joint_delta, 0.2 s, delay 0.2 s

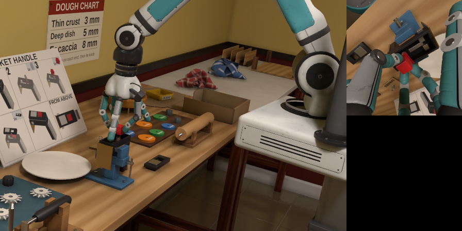R joints -24 28 112 0 40 17, 511 203 155, 0 0 -100, 99 13 0, 21, tips 0 -18 146, 100 -32 140, 11 15 146, -11 15 146, -104 -34 137. Torso joints 788. Base. Camera -301 1357 640, 47 -83 -29, -84 -52 14

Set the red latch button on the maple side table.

R500481496500523500485t500509495i501499500m497495498r504493497l504501504
